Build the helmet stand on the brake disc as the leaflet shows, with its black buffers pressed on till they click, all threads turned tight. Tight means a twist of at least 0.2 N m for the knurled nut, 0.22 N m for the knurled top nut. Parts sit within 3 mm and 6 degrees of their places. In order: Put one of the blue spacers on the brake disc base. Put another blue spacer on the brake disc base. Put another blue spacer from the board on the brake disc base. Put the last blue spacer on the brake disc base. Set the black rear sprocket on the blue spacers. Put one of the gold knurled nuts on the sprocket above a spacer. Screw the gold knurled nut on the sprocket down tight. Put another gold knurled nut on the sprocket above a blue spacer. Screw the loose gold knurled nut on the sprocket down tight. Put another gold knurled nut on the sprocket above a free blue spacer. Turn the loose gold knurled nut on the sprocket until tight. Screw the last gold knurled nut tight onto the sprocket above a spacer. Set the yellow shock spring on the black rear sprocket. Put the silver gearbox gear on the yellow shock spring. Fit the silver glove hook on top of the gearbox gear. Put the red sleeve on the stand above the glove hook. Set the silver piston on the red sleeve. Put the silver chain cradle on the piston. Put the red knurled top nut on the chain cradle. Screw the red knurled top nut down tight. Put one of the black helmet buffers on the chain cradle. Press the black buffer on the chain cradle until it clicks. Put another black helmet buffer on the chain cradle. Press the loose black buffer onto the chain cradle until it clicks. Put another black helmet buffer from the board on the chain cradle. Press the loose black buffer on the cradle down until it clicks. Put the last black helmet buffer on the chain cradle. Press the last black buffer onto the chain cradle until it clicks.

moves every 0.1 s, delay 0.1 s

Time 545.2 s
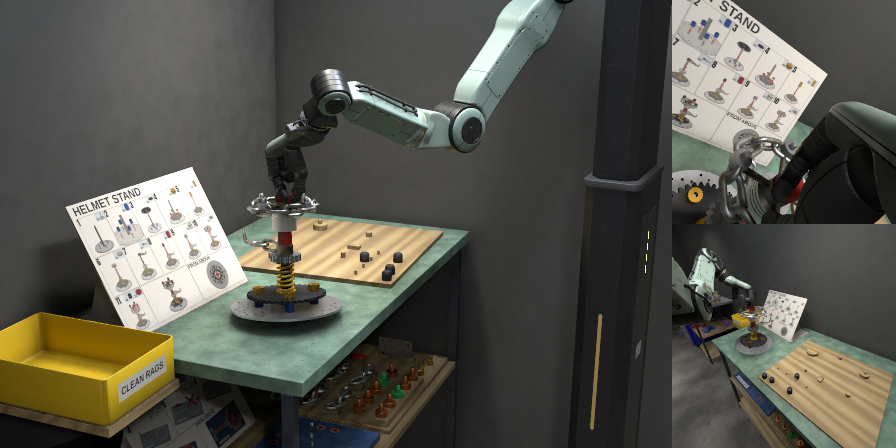C515 R475620741503600508432497573005t520534647i523563646m508552590r487548580e563589765

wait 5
Rt504484503
hold
hold
R495511508
R495511506502501499500
R495511504503501500500
R496510503503501500500
R496510502503501500500t504483502
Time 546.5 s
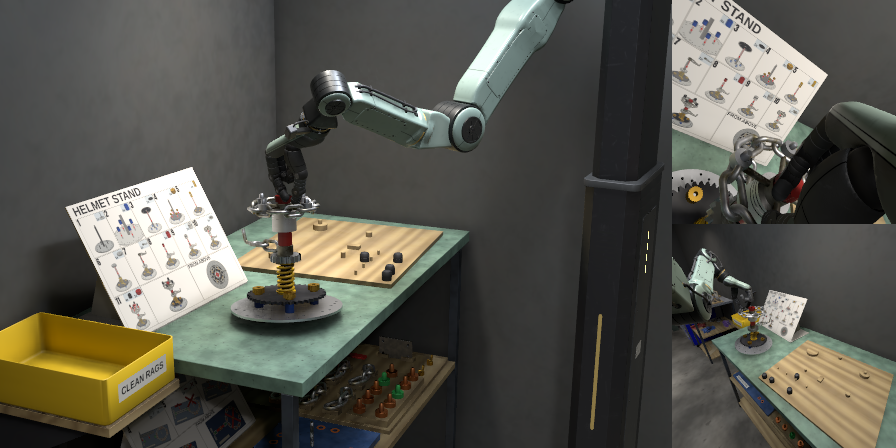C515 R475620740504600509432496573004t520534647i523564646m508552590r487548580e563589765

R496509502503501500500t504482502
R497508501503501500500
R497508501503501500500t504481503
R497508501503500500500t504480503i493556501
